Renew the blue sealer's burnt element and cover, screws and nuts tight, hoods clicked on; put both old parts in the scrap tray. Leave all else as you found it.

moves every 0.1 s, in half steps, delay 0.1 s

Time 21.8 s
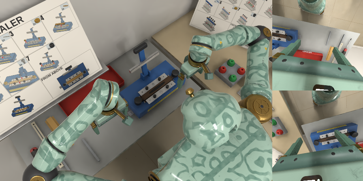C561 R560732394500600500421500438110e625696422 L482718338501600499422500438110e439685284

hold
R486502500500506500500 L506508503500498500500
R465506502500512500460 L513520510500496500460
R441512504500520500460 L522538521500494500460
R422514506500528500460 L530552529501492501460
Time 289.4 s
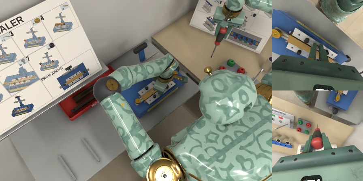C561 R594710436500600500404500530029e661674418 L533763395500600499454499411010e480684352

L505498497
hold
hold
hold
L501500498496500492500
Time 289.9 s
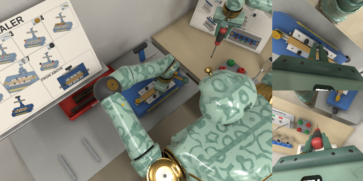C561 R594710436500600500404500530029e661674418 L534763394500600499454499411010e481684352

L501498498493500484500
L498498499489500478500
L497498500488500477500
L498498499489500478500
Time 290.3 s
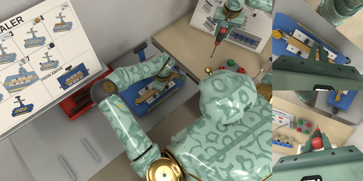C561 R594710436500600500404500530029e661674418 L534763394509599495454500411010e477687351

L497498500491500482500
L497500500495500491500
hold
L498502499
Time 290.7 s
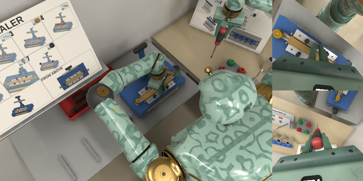C561 R594710436500600500404500530029e661674418 L534763394522597488454500411010e474692350

hold
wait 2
L498500499500500500509
hold
hold
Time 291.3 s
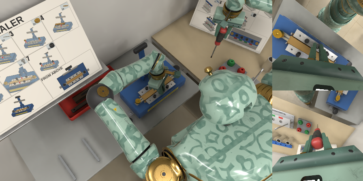C561 R594710436500600500404500530029e661674418 L534763394522597488454500411019e474692350

hold
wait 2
L500498500
L500492500
L501484498
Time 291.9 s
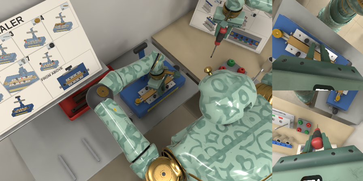C561 R594710436500600500404500530029e661674418 L534763394522597488454500411019e474692350

L501476498
L501472498
L498478499
hold
